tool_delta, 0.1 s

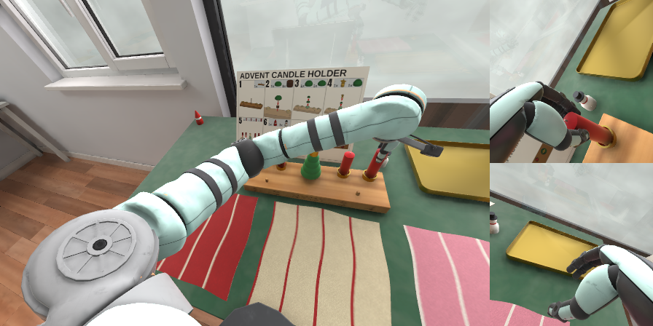R 526 343 120, -27 94 21, 61 0 79, 49, tips 13 8 105, 18 70 105, 3 70 105. L 302 383 341, 1 100 0, -68 0 -74, 20, tips 13 -22 105, 18 -54 105, 3 -55 105. Base. Head 40 36. Camera 511, -11 72 69, 99 16 0

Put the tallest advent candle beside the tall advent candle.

R500500500500500500501t500500500i500500500m500499500 L500501503500500500485t501490498i499507498m500504499 B500500500
